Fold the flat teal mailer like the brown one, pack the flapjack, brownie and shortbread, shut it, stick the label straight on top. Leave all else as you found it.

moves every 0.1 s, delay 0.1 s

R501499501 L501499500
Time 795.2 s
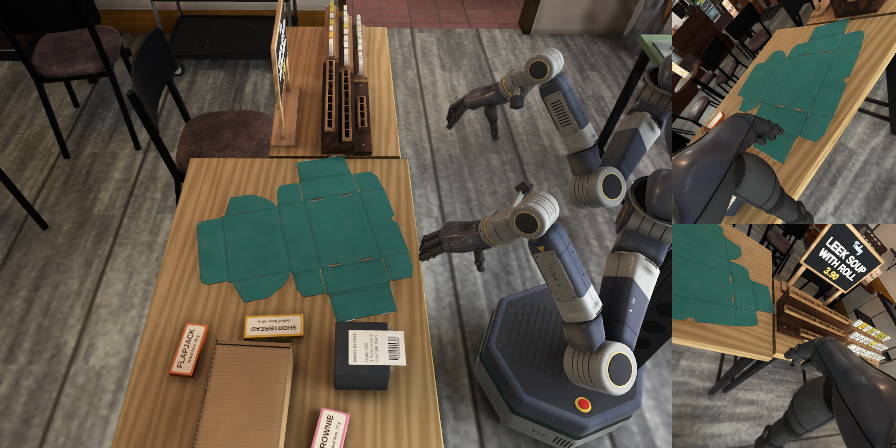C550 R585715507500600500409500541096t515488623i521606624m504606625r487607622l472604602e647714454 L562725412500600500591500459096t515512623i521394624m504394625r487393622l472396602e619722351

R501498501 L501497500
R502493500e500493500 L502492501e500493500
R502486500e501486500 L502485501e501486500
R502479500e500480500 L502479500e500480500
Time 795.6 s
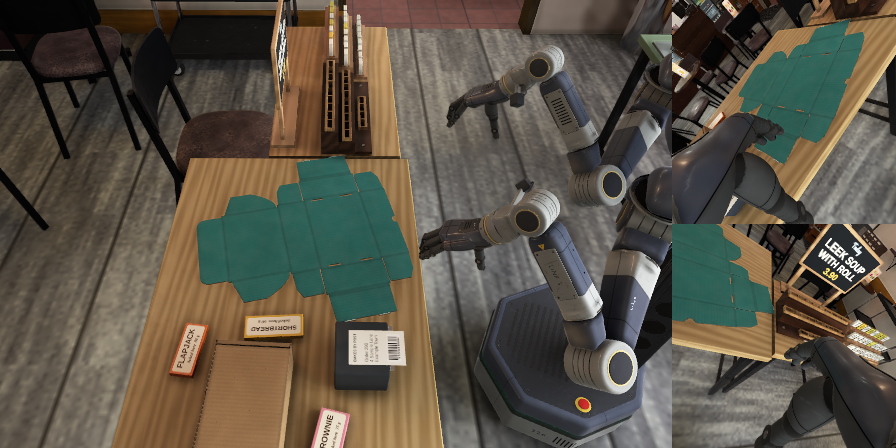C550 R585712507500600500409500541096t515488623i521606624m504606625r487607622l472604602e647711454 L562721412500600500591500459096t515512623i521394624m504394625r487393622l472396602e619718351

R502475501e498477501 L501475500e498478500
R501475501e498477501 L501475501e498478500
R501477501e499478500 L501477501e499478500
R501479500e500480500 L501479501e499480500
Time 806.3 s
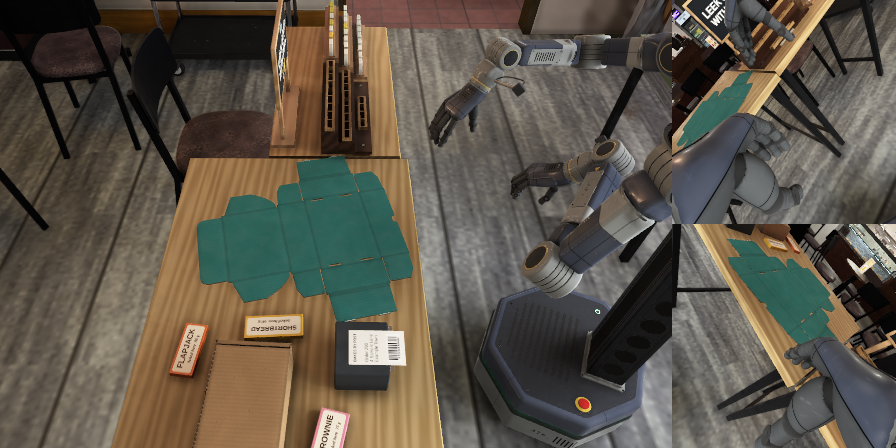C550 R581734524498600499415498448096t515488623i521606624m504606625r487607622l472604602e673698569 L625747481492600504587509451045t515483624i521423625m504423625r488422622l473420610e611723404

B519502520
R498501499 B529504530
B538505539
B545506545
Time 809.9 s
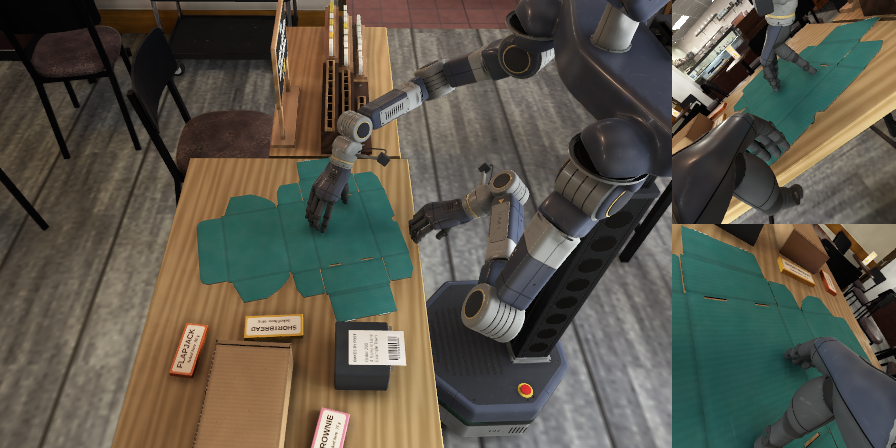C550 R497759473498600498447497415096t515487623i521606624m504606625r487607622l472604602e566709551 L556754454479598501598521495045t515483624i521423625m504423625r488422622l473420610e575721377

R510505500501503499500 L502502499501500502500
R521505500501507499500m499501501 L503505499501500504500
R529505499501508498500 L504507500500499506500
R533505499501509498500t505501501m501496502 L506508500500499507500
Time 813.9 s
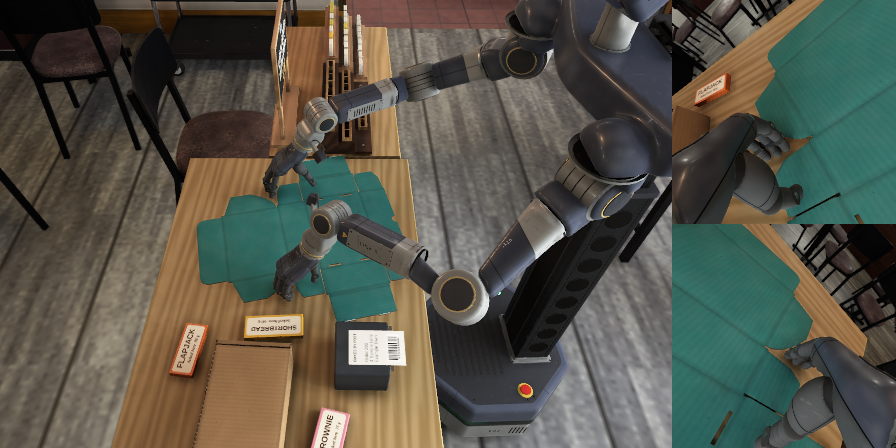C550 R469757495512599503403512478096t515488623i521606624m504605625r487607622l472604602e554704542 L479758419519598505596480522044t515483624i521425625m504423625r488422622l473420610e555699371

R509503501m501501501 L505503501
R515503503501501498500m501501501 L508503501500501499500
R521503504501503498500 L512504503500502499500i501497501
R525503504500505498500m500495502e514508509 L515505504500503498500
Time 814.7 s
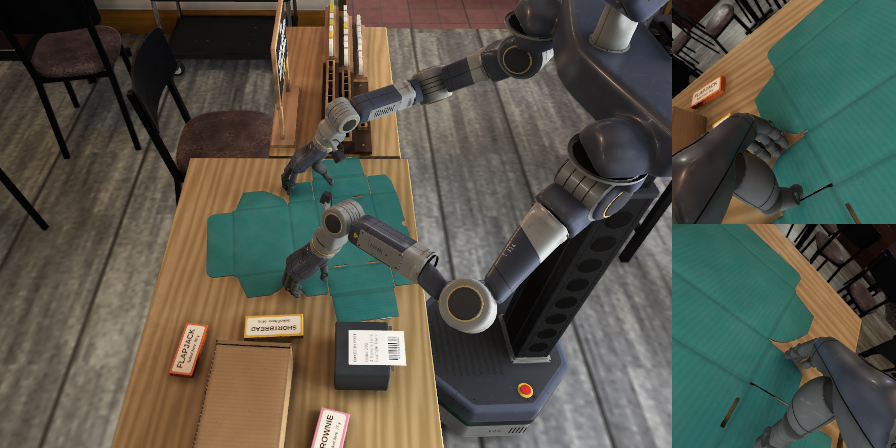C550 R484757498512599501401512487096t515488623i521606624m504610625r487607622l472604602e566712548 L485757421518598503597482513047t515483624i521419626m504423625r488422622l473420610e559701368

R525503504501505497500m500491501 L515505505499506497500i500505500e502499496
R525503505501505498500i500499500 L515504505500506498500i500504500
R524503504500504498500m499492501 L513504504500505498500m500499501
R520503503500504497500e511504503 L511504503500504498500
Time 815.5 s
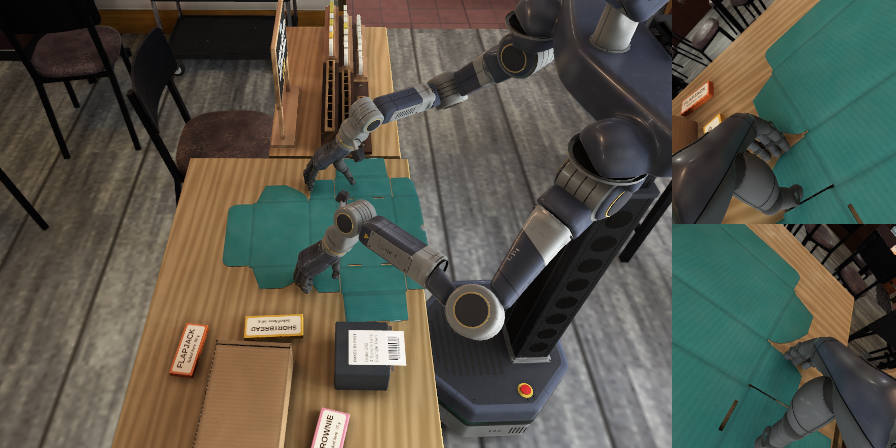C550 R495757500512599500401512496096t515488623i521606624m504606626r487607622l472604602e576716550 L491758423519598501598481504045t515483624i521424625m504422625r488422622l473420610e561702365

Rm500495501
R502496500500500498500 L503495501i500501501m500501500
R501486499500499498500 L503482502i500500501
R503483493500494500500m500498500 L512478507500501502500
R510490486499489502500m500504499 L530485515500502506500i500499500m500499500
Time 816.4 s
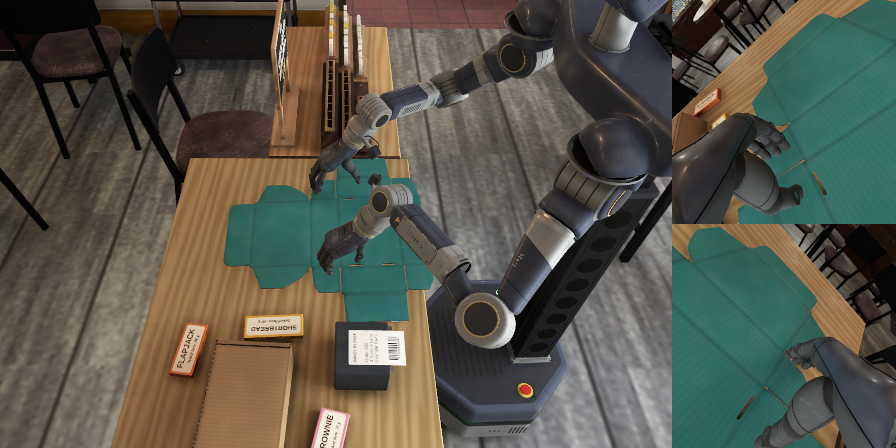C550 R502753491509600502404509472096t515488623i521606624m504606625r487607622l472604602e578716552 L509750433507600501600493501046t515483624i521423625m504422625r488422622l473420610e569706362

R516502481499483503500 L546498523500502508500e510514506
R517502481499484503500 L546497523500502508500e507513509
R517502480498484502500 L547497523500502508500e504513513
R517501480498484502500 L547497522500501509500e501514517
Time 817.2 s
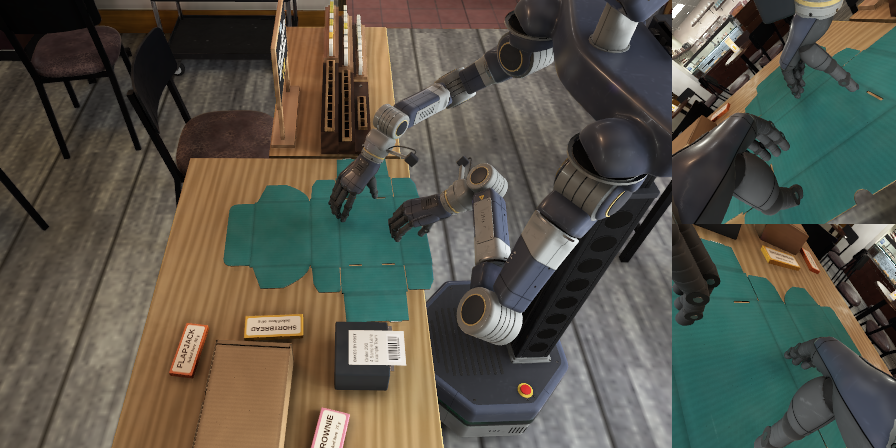C550 R515755474500600499429499429096t515488623i521606624m504606625r487607622l472604602e581717554 L549748453480598501598521497046t515483624i521423625m504422625r488422622l473420610e572719377

R504513496500497501500 L526527504501501513500
R502513499 L514531501500501510500
R501509499 L505524499500500506500
R501506500500500499500 L501511500
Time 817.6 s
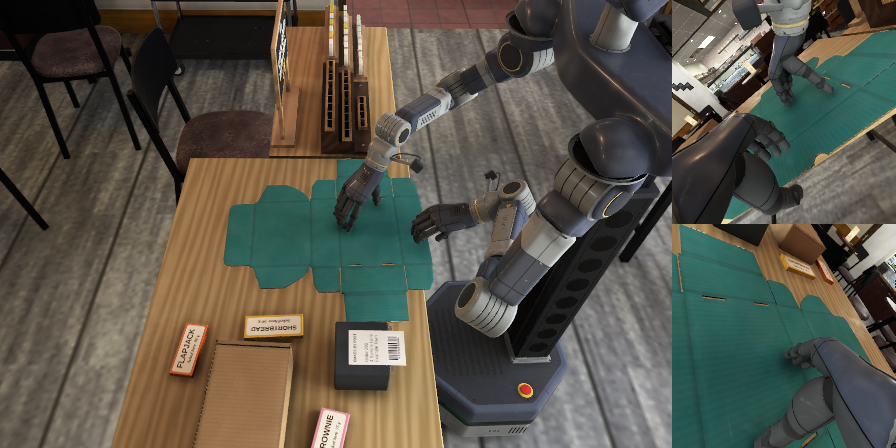C550 R516759473498600499433497426096t515488623i521606624m504605625r487607622l472604602e583718553 L558759454463593501593537496046t515483624i521423625m504422625r488422622l473420610e572721380

L500502500
Rm501502500
hold
Rm501502501
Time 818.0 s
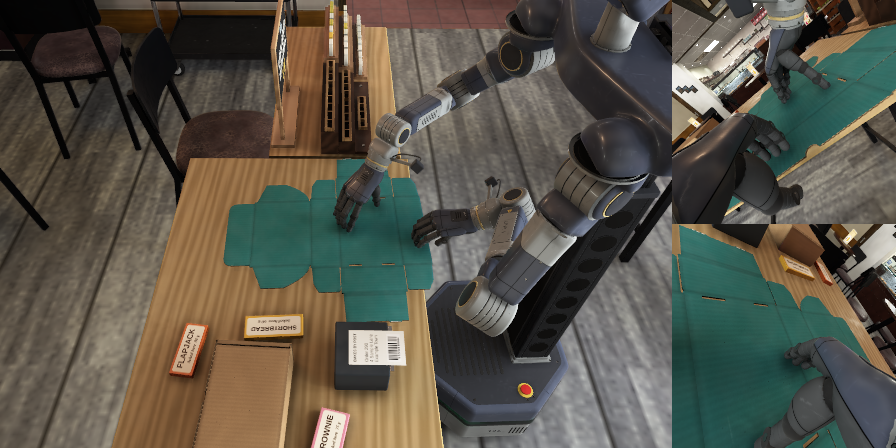C550 R516759473498600498433497426096t515487623i521606624m504605625r487607622l472604602e583718553 L558761455462593502592538496046t515483624i521423625m504422625r488422622l473420610e573721380

Rm501503501 L498500499
Rt500502501 L492500499500500503500
L487499499500500505500
L486493499500500505500
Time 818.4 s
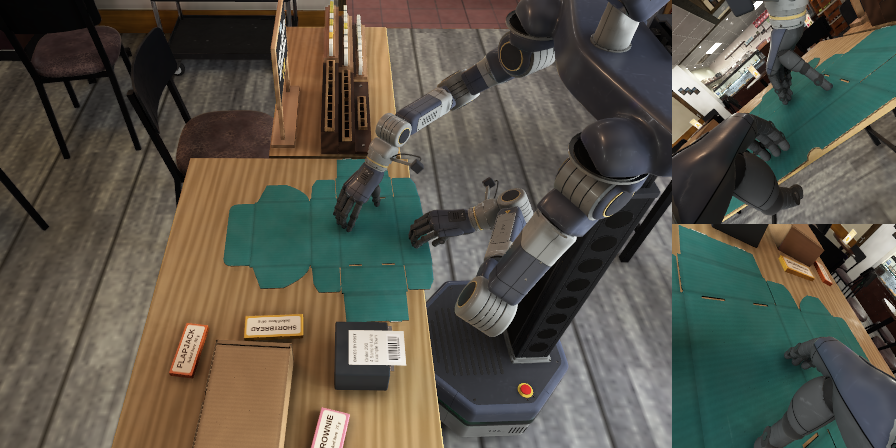C550 R516759473497600498433497426096t515487623i521606624m504605625r487607622l472604602e584718553 L555761454460591502591540496046t515483624i521423625m504422625r488422622l473420610e572720380

Rm501504500 L487487499500500504500
L490481499500500501500
L491478499500500498500e493494496
L488478499500500497500t501493500
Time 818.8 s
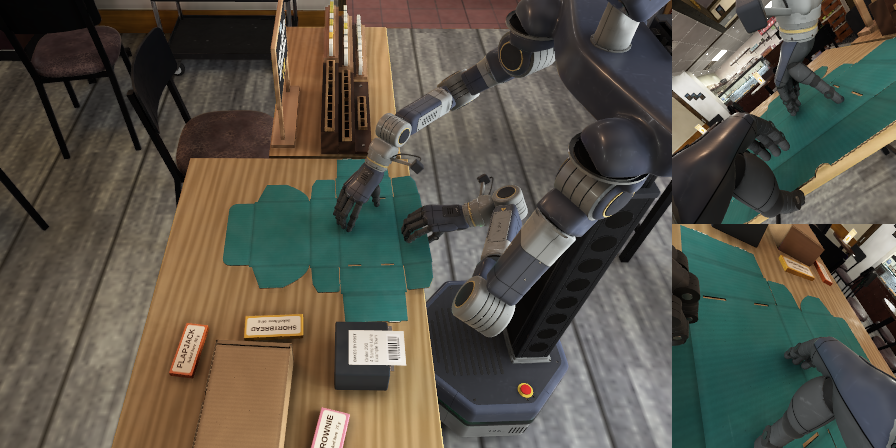C550 R516759473498600498433497426096t515488623i521606624m504607625r487607622l472604602e583718553 L550755454457590502590543496052t514490625i521423625m504422625r488422622l473420610e570719379

L485479499500500496500t502491499
L484482499500500494500t502488499
Rm501500501 L485486500500500494500t503487499
Rm501499501 L490492500t503486499
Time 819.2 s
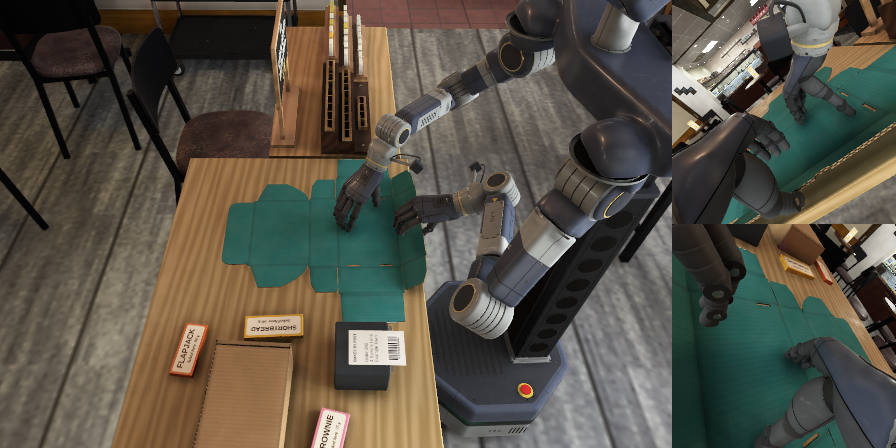C550 R516759473498600498433497426096t515489623i521606624m504609625r487607622l472604602e583718553 L544746454465594501594535495051t514489624i521423625m504422625r488422622l473420610e568716376

Rm501498501 Lt503487499
Rt500499500 Lt503488499
Rm501497501
hold
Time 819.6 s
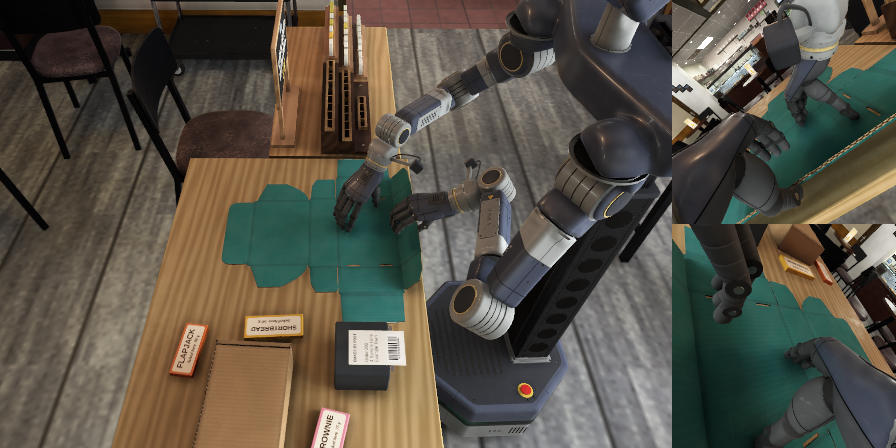C550 R516759473498600498433497426096t515489623i521606624m504609625r487607622l472604602e583718553 L543746454466594501594534495046t515483624i521423625m504422625r488422622l473420610e568716376

Rm501497501 L492498499503502496500t502491500
Rm501496501 L481498498506506491500
L475498496506507489500t501492500
Rt500499499 L474499496505505489500e498483479
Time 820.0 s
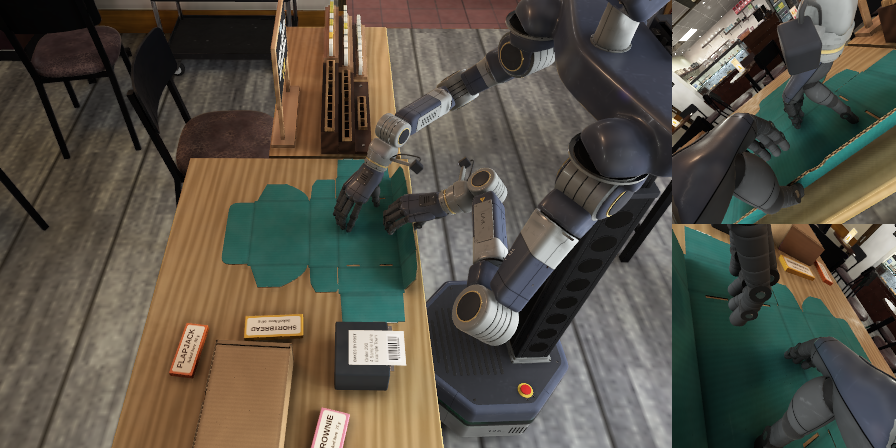C550 R516759472498600498433497426096t515488623i521606624m504608625r487607622l472604602e583718553 L537746453477597509597524491044t517482625i521423625m504422625r488422622l473420610e569711368

Rm502495501 L481501498503503492500t499493499
L490504499501501495500t498494499
Rt500501500m502494501 L501508500
Rt500502501 L508513500500500502500t497496499
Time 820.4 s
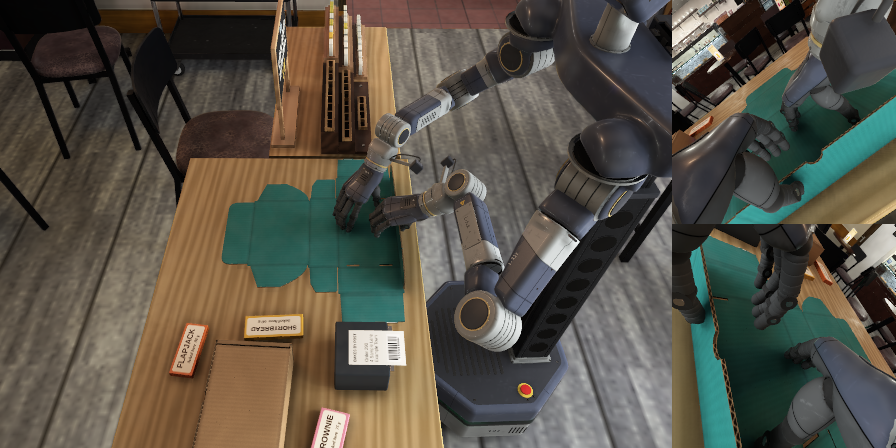C550 R516759473498600498433497426096t516487622i521606624m504608625r487607622l472604602e583718553 L533747453486598512598515489043t517480624i521423625m504422625r488422622l473420610e568709365

Rt500503501 L508518499t497497499
Rt500504501m501493502 L502521499i500501500m500502500r500502500
Rt500505501 L500517500t499500500i500504500m500505500r500505500l500503500
L501508499t500500501m500505500r500505500
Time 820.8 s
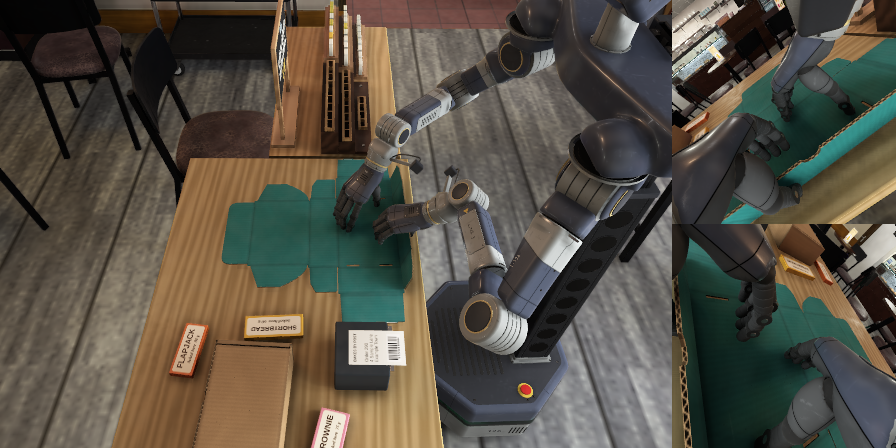C550 R516759473498600498433497426096t515489623i521606624m504607625r487607622l472604602e583718553 L535755453484598512598517489043t515482624i521424625m504424625r488424622l473421610e571710365

Rt500505501 L501503499501500499500i500504500m500505500r500505500l500503500
L502502499t501500500i500504500m500505500r500505500l500503500
Rt500503500 L502502498501500499500i500504500m500505500r500505500l500504500
L502501499501501499500i500504500m500505500r500505500
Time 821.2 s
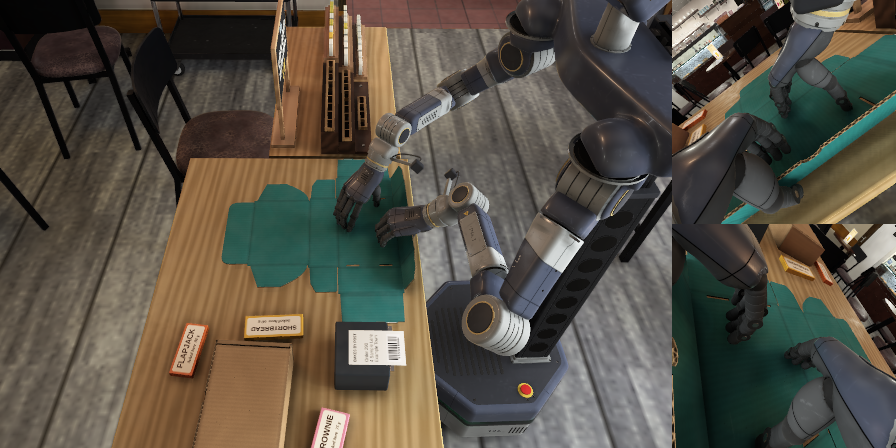C550 R516759473498600498433497426096t515490623i521606624m505606625r487607622l472604602e583718553 L536756453485598514598516489038t516483625i521430625m504431625r488431622l472425610e572710364

L503501499501501499500i500504500m500505500r500505500l500504500
L503501499i500504500m500505500r500505500l500504500
Rm500495501 L503501499501500499500t499500500i500504500m500505500r500505500l500504500
L503501499501501498500i500504500m500505500r500505500l500505500
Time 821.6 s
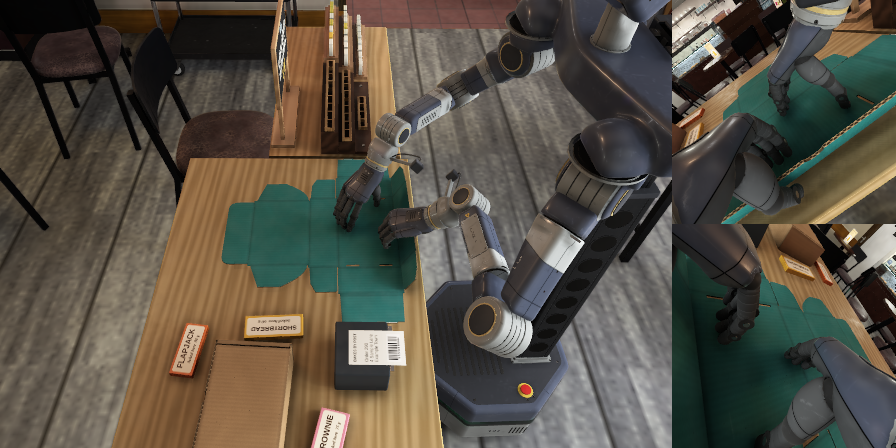C550 R516759473498600498433497426096t515489622i521606624m505606625r487607622l472604602e583718553 L537756453486598515598515488032t516483624i521435625m504437625r488437622l472430610e572710363

Rm500496501 L503501499i500504500m500505500r500505500l500505500
L502501499i500504500m500505500r500505500l500506500
L502501499501500499500i500504500m500505500r500505500l500506500
R501506501 L503501499501500498500i500504500m500505500r500505500l500506500
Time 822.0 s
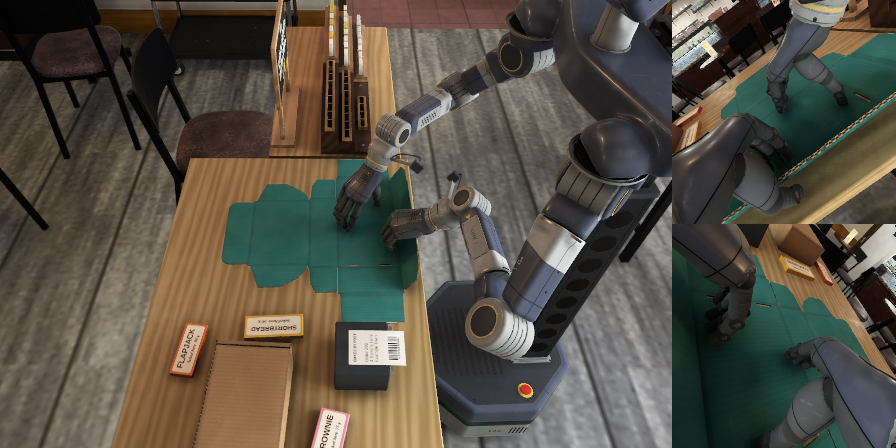C550 R516759473498600498433497426096t515489622i521606624m504606625r487607622l472604602e583718553 L538756452488598516598514488027t515483624i521440625m504444625r488443622l472437610e573710362

Rm500496501 L503500499i500504500m500505500r500506500l500506500
L502500499501501499500t500499500i500504500m500504500l500506500
Rm500497501 L502501499501501496500i500505500l500506500e496493497
L501501499500502491500i500505500
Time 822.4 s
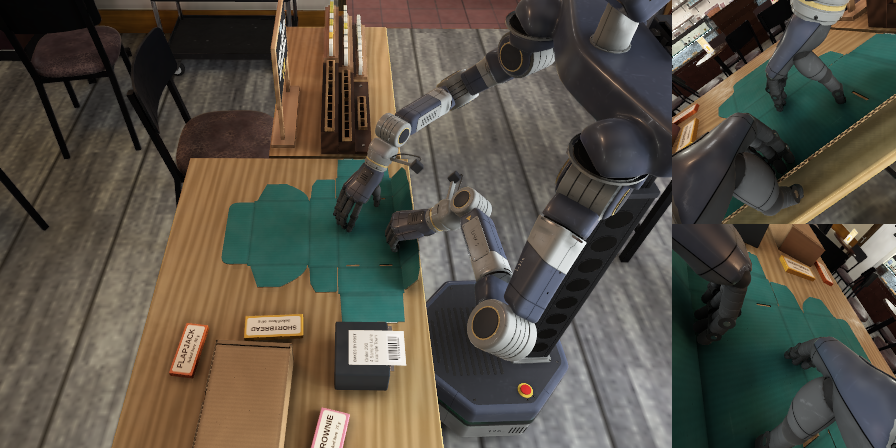C550 R516759473498600498433497426096t515489622i521606624m504606625r487607622l472604602e583718553 L539757452491598517598512487022t515483624i521444625m504449626r488449622l472444610e573709361

L500501500499502488500i500505500
L500501501499502487500t500483498i500504498m500504498r500504500l501504499
L501501501499502490500t502467491i499512493m501509495
Rm499497502 Lt504457483i498520488m501514492
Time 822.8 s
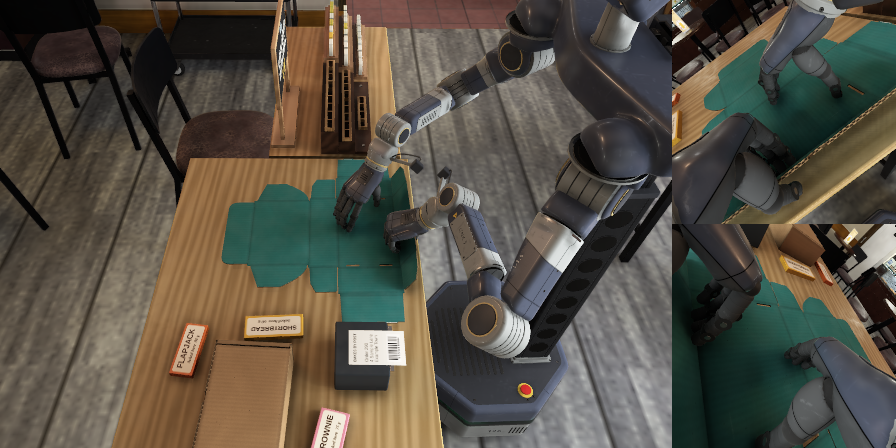C550 R516759473498600498433497426096t515489622i521606624m504606625r487607622l472604602e583718553 L539757452507598516599495485013t515475624i521447625m504448626r487451622l472449609e570706361

Lt504469486i498522488m501516491r502508496
Rt500503501m499498501 Lt503472487i498524488m501519490l500501500
Li498523489m500519490
Rm499499501 L505502500
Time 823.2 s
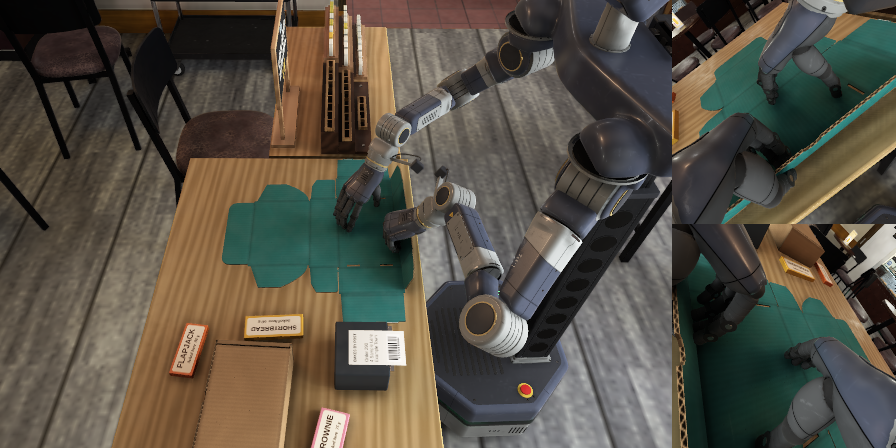C550 R516759472498600498433497426096t515489622i521606624m504605626r487607622l472604602e584718553 L539757452508598516599494484000t516464622i520450624m504451626r489454621l473451609e569705361

Li498523488r500504497
Rm499500501
hold
hold
Rm498501500
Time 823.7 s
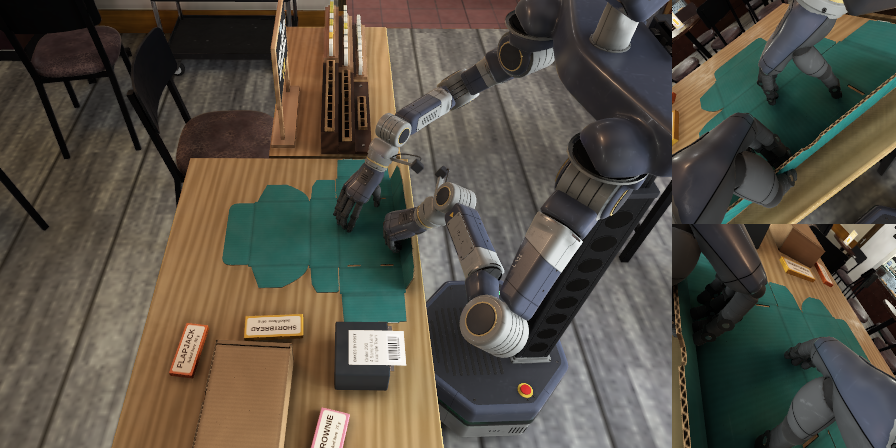C550 R517759472498600498433497426096t515489623i521606624m504605626r487607622l472604602e584718553 L539757452508598516599494484000t516464622i521450625m504451626r488455620l473451609e569705361

hold
Lt502472487m502518489r501503499
Rm498501500
hold
Rt501503501m498502501
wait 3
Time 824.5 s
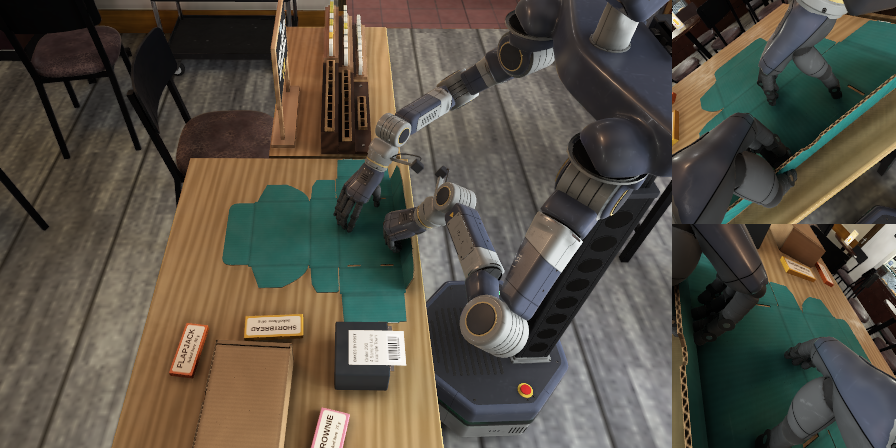C550 R517759472498600498433497425096t515490623i521606624m504606626r487607622l472604602e583718553 L539757452508598516599495484000t516464622i521450625m504451626r488455620l473451609e569705361

hold
Rm498503500 Li497523487m502518488
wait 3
Rm499502500 Lt501473488
hold
Lm502519487
R499499500t501502500
R497489498500500498500e487493502
R489486494499496497500m500499500
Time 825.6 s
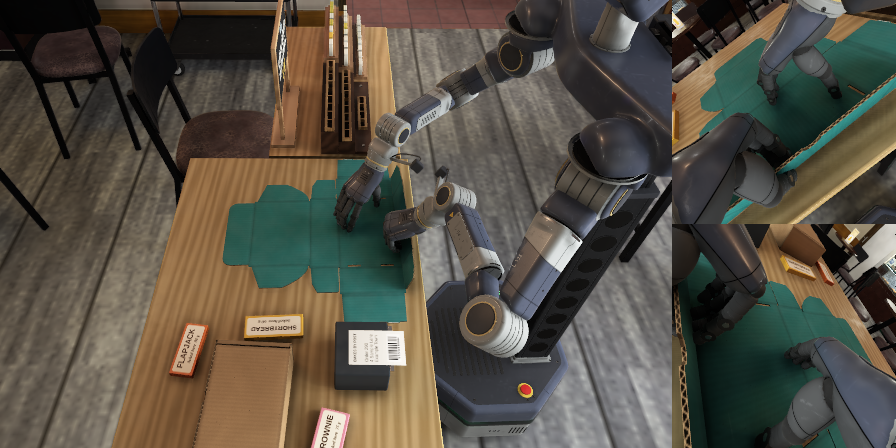C550 R516758472499600498433498426096t516491623i521606624m503608625r487607622l472604602e581717553 L539757452509598516599494484000t516465622i521451624m504453625r488456620l473451609e569705361

R478491492497489496500t499497500m501498500 L503502500500500499500
R469497491496486494500t499496500
R466499490496485494500
R467499489495485494500
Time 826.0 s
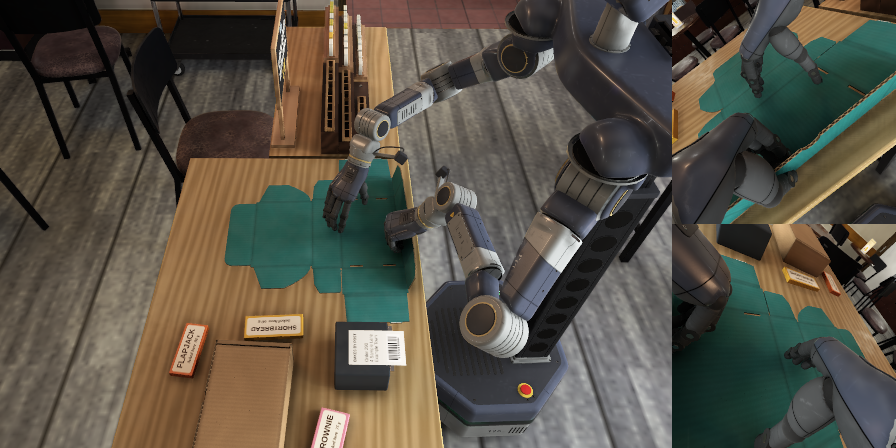C550 R508755469506600495444500417096t516489623i521606624m504607625r487607622l472604602e569711552 L540757452509598516599494484000t516466622i521452624m504453625r488456620l473451609e569705361

R468499490495485494500 Lr500501500
R473502491495487495500
R480506493496490497500
R488510496498494499500
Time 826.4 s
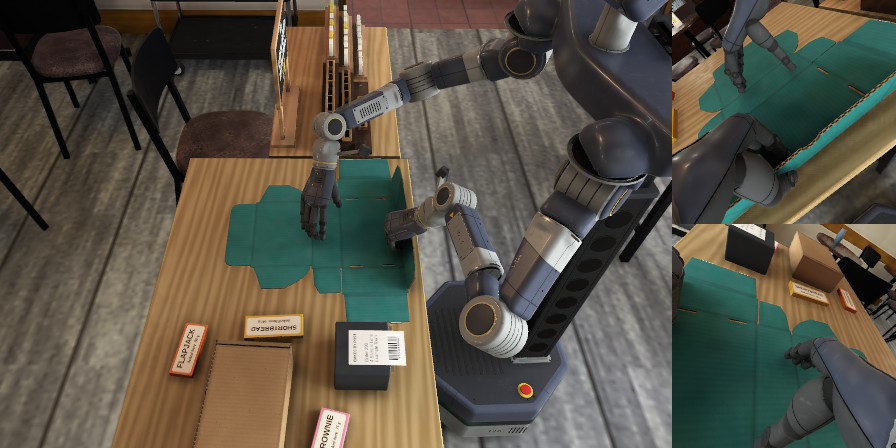C550 R494755465517598491464498407096t515488623i521606624m504607625r487607622l472604602e553704541 L540757452509598516599494484000t516466622i521452624m504454624r488456620l473451609e569705361

R496513499
R500511501500500500500 L502497500
L502490500
L499480500
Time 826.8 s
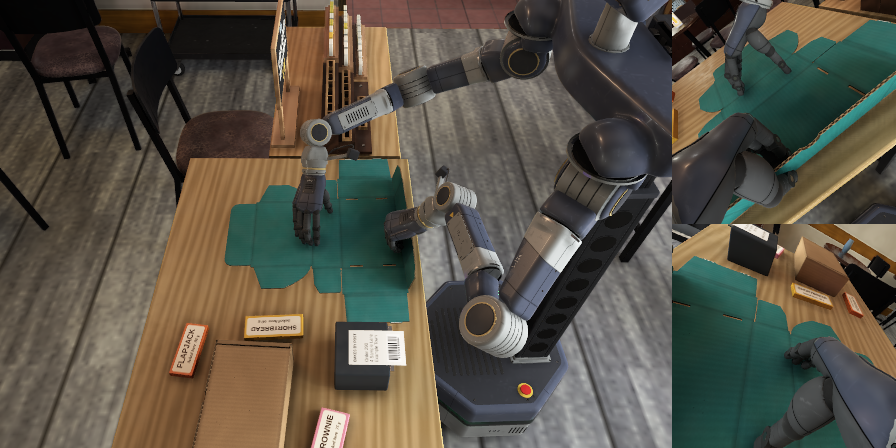C550 R490759463518598489469495405096t516488623i521606624m505606625r487607622l472604602e550704536 L540756452509598516599494484000t516466622i521452624m504454624r488456620l473451609e569705361

Rt499500500 L496470500
L492465500e486487502
L488464500t501468486i497525486m502518488e484484502
L483465500e484484502
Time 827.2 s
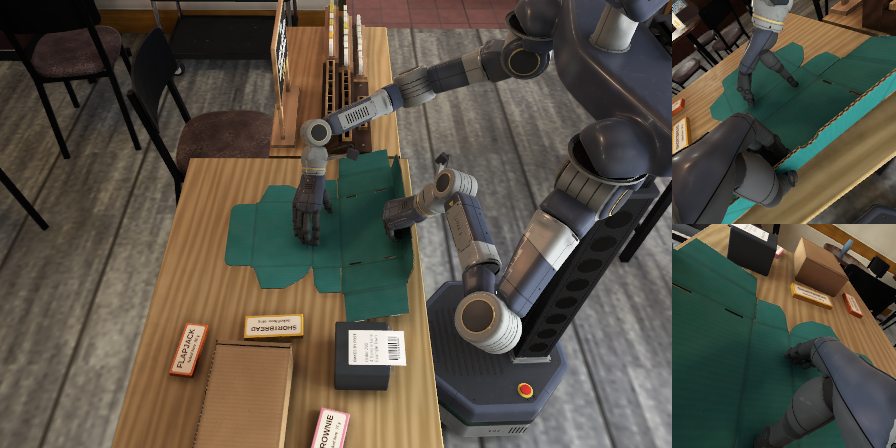C550 R490758463518598489469495405096t516487623i521606624m505606625r487607622l472604602e550704536 L537745452509598516598493484000t516466622i521452624m504454624r488456620l473451609e565702361

R503507502t498502500 L479467499e485484502
Rm498502501 L475470499e486483502
Rt498502501 L472473499e487483503
L475478499e490487502
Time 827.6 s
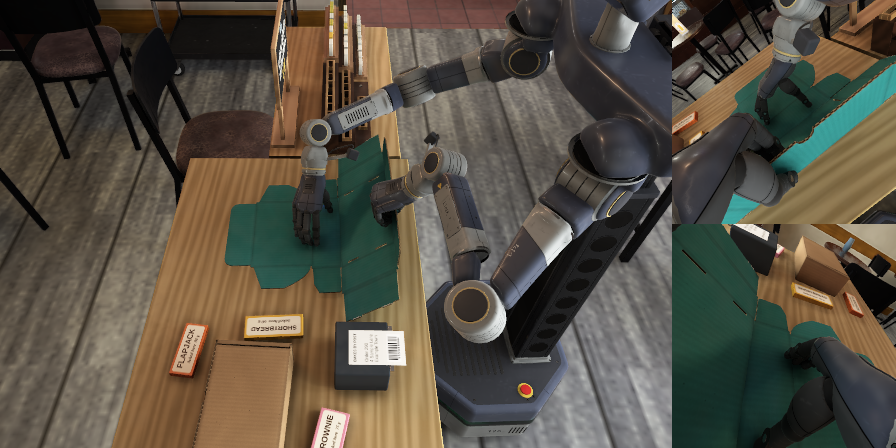C550 R490758463518598490469496405096t515487622i521606624m504606625r487607622l472604602e550703536 L527729452510598516598493484000t516466623i521453624m504456624r488457620l473451609e557693363

Rt499503501 L481485499e493491502
L492495500e497496500
L505503500t500468485i497525485r500501499
Rm498502500 L517512500
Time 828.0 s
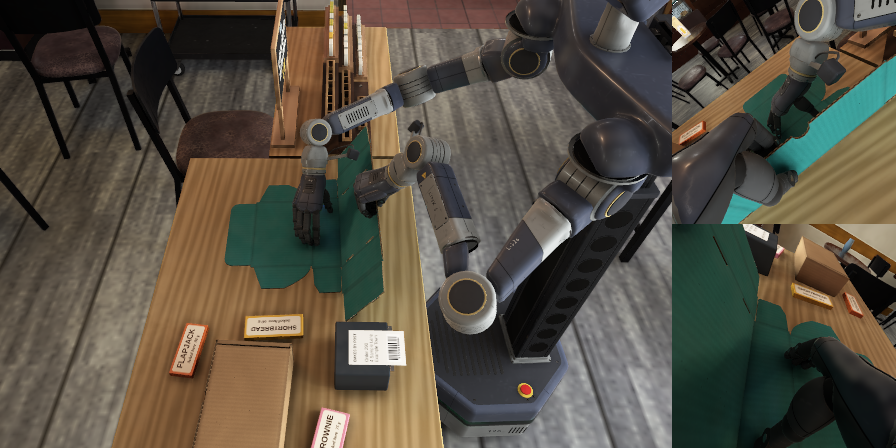C550 R490758463518598490469496405096t515487623i521606624m504606626r487607622l472604602e550704536 L521724451510598516598493484000t516466623i521453624m504456624r488457620l473451609e555690363

L525520501
L527525501
Rt498503500m498501500 L525528501e513515497
L522531500e514514496
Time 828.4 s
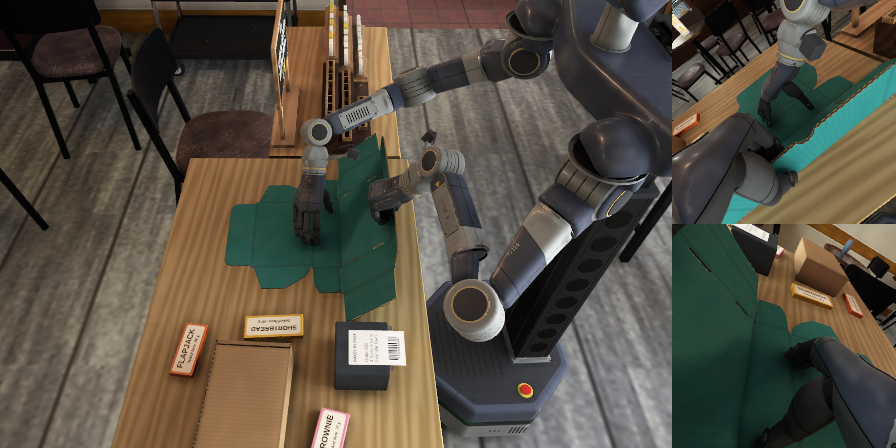C550 R490759463518598489469495405096t515488623i521606624m504607625r487607622l472604602e550704536 L531734452509598516598493484000t516467623i521454624m504456624r488458619l473451609e561698362

Rt498504500 L519533500e515514497
Rt498505501 L516535500e514514498
Rt498505501 L512536500e513512498
L509532500e511510499
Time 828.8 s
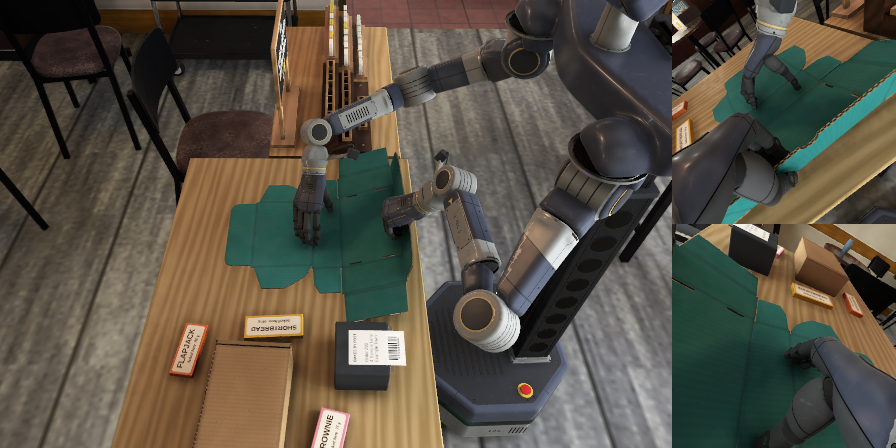C550 R490759463518598489469495405096t515488622i521606624m504607625r487607622l472604602e550704536 L538748452509598516599494484000t516467623i521454624m504456624r488458619l473451609e568704361

Rt499506502i500497501m498499501r500499500 L506524500e507506500
R501499503t499518503i500487501m499490500r500491500l500493504 L505515500
R500486506502502499500t499520502i500485501m499487500r500488500l500491505e498492508
R496479510503507500500t500515501i500489500m500488500r500488500l501491504e498489513 Li497524486m502515489
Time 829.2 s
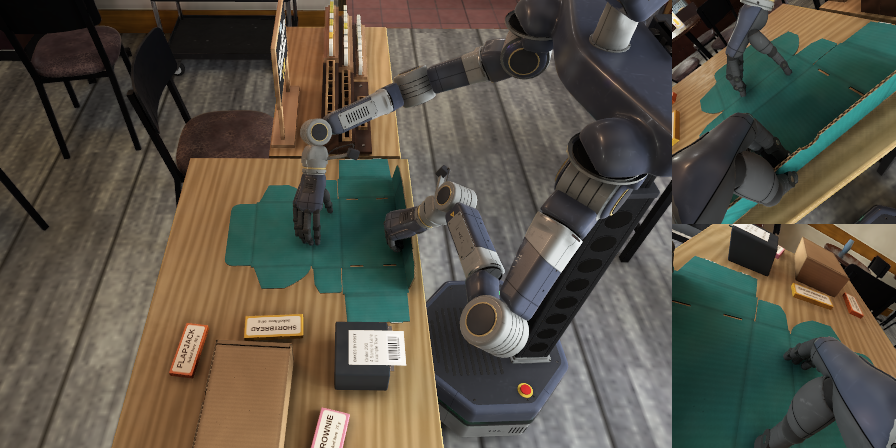C550 R490758464519598490468496405086t515498625i521596626m503601625r488601622l472600604e550703538 L539757452508598516599494484000t516467623i521454624m504456624r488458619l473451609e570706361

R491481515503512500500t500509499i500489499m501488500r500488500l501490504
R488486517504516500500t500504500i500495500m501488500r500488500l500492502
R486487517505517500500t500503500i500495500m500495500r500495500l500492501
R486488517505517500500m500495500r500496500
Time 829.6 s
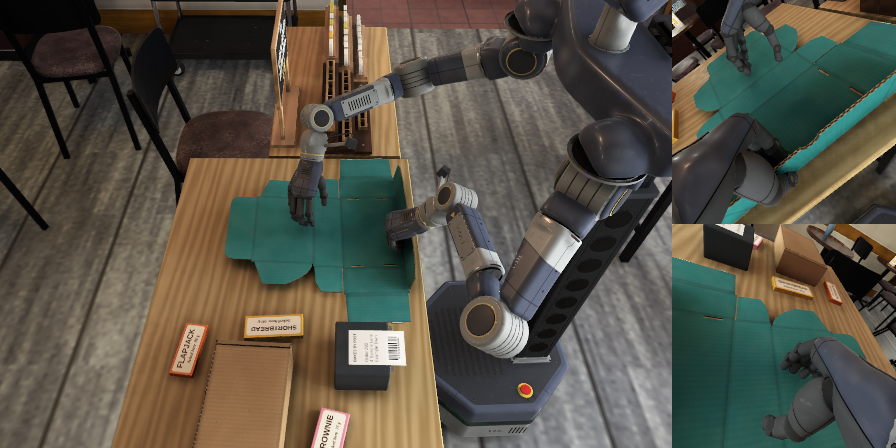C550 R485750471517598492451501413060t515510624i521585625m504585625r488585622l473588609e551699544 L540757452509598516599494484000t516467623i521454624m504456624r488458619l473451609e570706361

R487488516505517501500t501516499i500491500
R487488516505517501500t500501500i500499500e498488509
R487487516505517500500t501510499i500494500m500496500e496486507
R486488517505517500500t500493500i500503500m499500500e496487505
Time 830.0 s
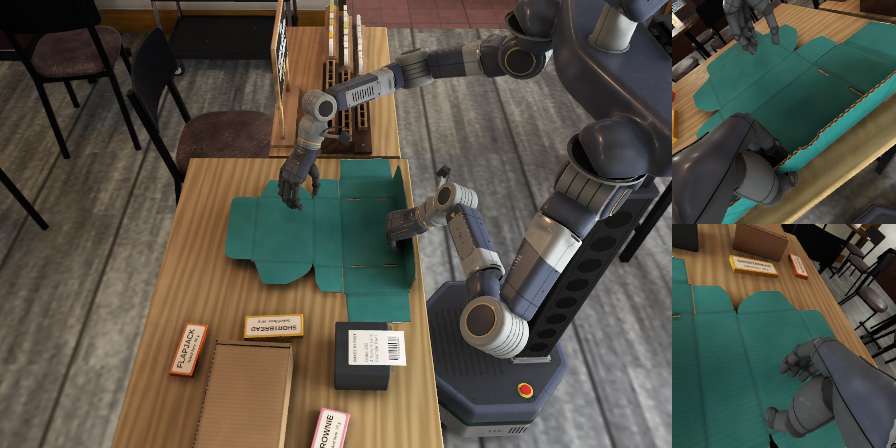C550 R480746477515599495432506427047t515519624i521579625m504582625r488583622l473585609e550695547 L540757452509598516599494484000t516467623i521454624m504456624r488458619l473451609e570706361

R486488517505517500500t500494500m500501500e496488503 Lt500466484m502514490r501501499
R487488516505517500500e495488502
R487488516505517501500e494487501
R486487516505517501500
